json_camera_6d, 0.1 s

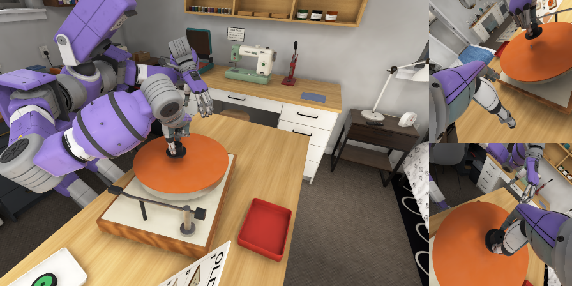R -113 8 645, -3 83 56, 14 -55 82, 18, tips 15 23 124, 15 68 125, 7 45 63, -10 43 56. L -75 -130 844, -3 83 56, -65 -45 62, 96, tips 15 12 123, 21 -106 124, 4 -106 125, -13 -107 122. Base. Camera 1423, 3 -83 -56
{"right": {"position": [-0.113, 0.008, 0.645], "rotation": [-0.989, -0.108, 0.098, 0.142, -0.552, 0.822], "gripper": 0.018, "thumb": [0.015, 0.023, 0.124], "index": [0.015, 0.068, 0.125], "middle": [0.007, 0.045, 0.063], "ring": [-0.010, 0.043, 0.056]}, "left": {"position": [-0.075, -0.130, 0.844], "rotation": [-0.760, 0.345, -0.551, -0.649, -0.447, 0.616], "gripper": 0.096, "thumb": [0.015, 0.012, 0.123], "index": [0.021, -0.106, 0.124], "middle": [0.004, -0.106, 0.125], "ring": [-0.013, -0.107, 0.122]}, "base": [0.000, 0.000, 0.000]}

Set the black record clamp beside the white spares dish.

{"right": {"position": [-0.134, 0.033, 0.606], "rotation": [-0.951, -0.201, 0.236, 0.308, -0.526, 0.793], "gripper": 0.003, "thumb": [0.016, 0.037, 0.121], "index": [0.017, 0.053, 0.121], "middle": [0.007, 0.045, 0.063], "ring": [-0.010, 0.043, 0.056]}, "left": {"position": [-0.075, -0.130, 0.843], "rotation": [-0.760, 0.345, -0.550, -0.649, -0.447, 0.616], "gripper": 0.096, "thumb": [0.015, 0.012, 0.123], "index": [0.021, -0.106, 0.124], "middle": [0.004, -0.106, 0.125], "ring": [-0.013, -0.107, 0.122]}, "base": [0.000, 0.000, 0.000]}
